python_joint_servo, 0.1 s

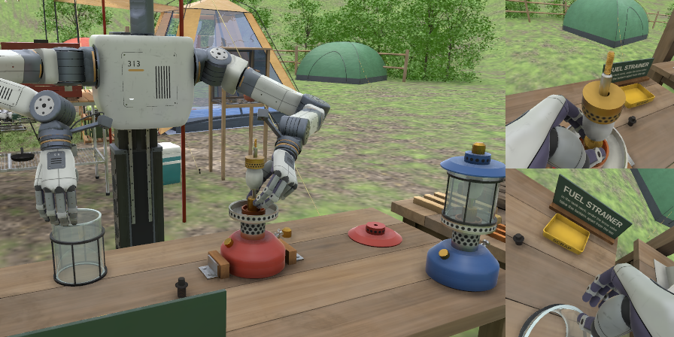R joints 94 61 -107 112 -118 62 -111, 537 -272 164, -16 8 -98, 97 -15 -17, 17, tips 15 31 124, 21 63 125, 4 63 126, -12 63 121, -28 66 109. L joints 52 51 -62 100 71 -38 49, 592 126 168, -6 -65 -76, -100 10 -1, 21, tips 18 -25 125, 16 -62 125, 3 -60 124, -10 -42 56, -22 -42 51. Torso joints 699. Base. Camera 1548 -340 524, -87 42 -26, 43 90 2
right.servo_j([1.644, 1.068, -1.870, 1.951, -2.062, 1.087, -1.930])
right.gripper.move(0.017)
right.move_thumb(0.015, 0.031, 0.124)
right.move_index(0.021, 0.063, 0.125)
right.move_middle(0.004, 0.063, 0.126)
right.move_ring(-0.012, 0.063, 0.121)
right.move_little(-0.028, 0.066, 0.109)
left.servo_j([0.902, 0.897, -1.076, 1.753, 1.244, -0.660, 0.860])
left.gripper.move(0.021)
left.move_thumb(0.018, -0.025, 0.125)
left.move_index(0.016, -0.062, 0.125)
left.move_middle(0.003, -0.060, 0.124)
left.move_ring(-0.010, -0.042, 0.056)
left.move_little(-0.022, -0.042, 0.051)
torso.move(0.699)
base.move(0.000, 0.000, 0.000)

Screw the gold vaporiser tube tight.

right.servo_j([1.644, 1.069, -1.870, 1.952, -2.062, 1.088, -1.929])
right.move_ring(-0.012, 0.063, 0.122)
left.servo_j([0.929, 0.871, -1.074, 1.652, 1.530, -0.705, 0.514])
left.gripper.move(0.005)
left.move_thumb(0.018, -0.070, 0.103)
left.move_index(0.020, -0.040, 0.116)
left.move_middle(0.005, -0.041, 0.114)
left.move_ring(-0.010, -0.043, 0.055)
